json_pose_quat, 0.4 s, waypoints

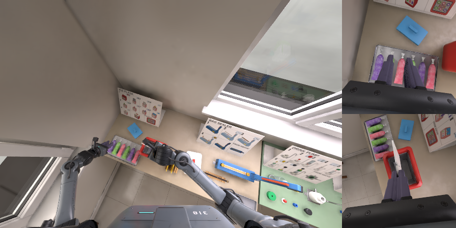R 271 115 384, 21 40 -89, 89 -45 0, 2. L 322 469 209, 50 -18 -85, -34 -94 0, 26. Base. Head 0 69. Camera 216 0 1103, 36 0 -93, 0 -100 0
{"right": {"position": [0.271, 0.115, 0.384], "rotation": [0.121, -0.829, -0.508, -0.200], "gripper": 0.002}, "left": {"position": [0.322, 0.469, 0.209], "rotation": [0.048, 0.947, -0.165, 0.271], "gripper": 0.026}, "base": [0.000, 0.000, 0.000], "head": [0.001, 1.199]}

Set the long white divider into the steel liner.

{"right": {"position": [0.278, 0.128, 0.229], "rotation": [0.134, -0.796, -0.558, -0.192], "gripper": 0.000}, "left": {"position": [0.321, 0.469, 0.208]}}
